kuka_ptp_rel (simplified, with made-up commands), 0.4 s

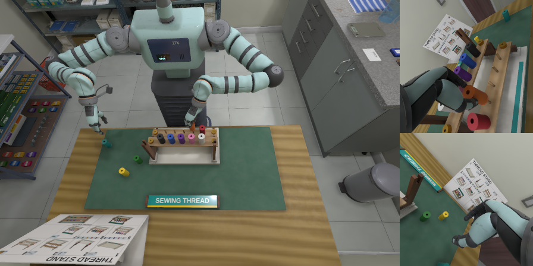R joints 47 75 -28 127 94 -103 88, 446 -272 267, 0 0 -100, 100 0 0, 26, tips 13 13 105, 13 66 106, 5 37 62. L joints 63 61 -64 136 71 -81 81, 375 95 170, 0 0 -100, -82 57 0, 13, tips 13 -22 104, 12 -56 105, 5 -37 53. Torso joints 328. Base. Camera 830 178 913, -48 -5 -88, -1 100 -5

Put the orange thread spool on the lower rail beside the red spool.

R: GRIP(26.4)
L: PTP_REL {A1 -0.78, A2 0.09, A3 -0.13, A4 -0.39, A5 -0.89, A6 0.72, A7 -0.75}
L: GRIP(0.0)
L: SET_middle({middle_x 0.0, middle_y -1.4, middle_z -1.3})
